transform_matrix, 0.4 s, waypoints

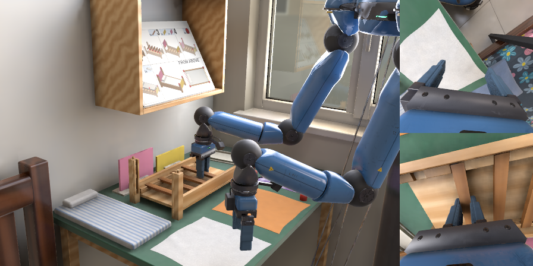R 530 -300 790, 0 0 -100, 66 75 0, 22. L 486 219 831, 0 0 -100, 0 100 0, 94. Base. Camera 706 1154 1399, -11 -95 -29, -99 10 2
right matrix: -0.748 0.664 0.000 0.530 0.664 0.748 0.004 -0.300 0.002 0.003 -1.000 0.790; gripper: 0.022
left matrix: -1.000 0.000 0.000 0.486 0.000 1.000 0.000 0.219 0.000 0.000 -1.000 0.831; gripper: 0.094
base: 0.000 0.000 0.000

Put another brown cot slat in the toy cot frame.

right matrix: -0.748 0.664 0.000 0.530 0.664 0.748 0.004 -0.300 0.003 0.003 -1.000 0.787; gripper: 0.042
